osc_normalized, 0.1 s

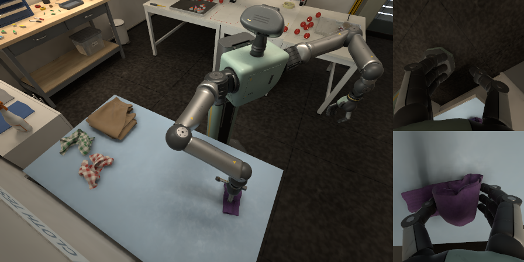R 439 -328 835, -8 8 -99, -69 71 11, 80, tips 0 -50 145, 23 48 147, 0 47 147, -23 48 147. L 406 420 994, 0 0 -100, 97 -23 0, 43, tips 0 31 145, 23 -30 146, 0 -30 147, -23 -30 147. Base. Camera 649 -659 1824, -53 29 -80, 48 88 0

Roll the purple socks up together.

[0.017, 0.010, 0.027, 0.041, 0.031, 0.015, -0.27, 0.000, 0.000, 0.000, 0.000, 0.000, 0.000, 0.000, 0.000, 0.000, 0.000, 0.000, 0.000, 0.000, 0.000, 0.000, 0.000, 0.000, 0.000, 0.30, 0.000, 0.000, 0.000, 0.000, 0.000, 0.000, 0.000, 0.000, 0.000, 0.000, 0.000, 0.000, 0.000, 0.000, 0.000]
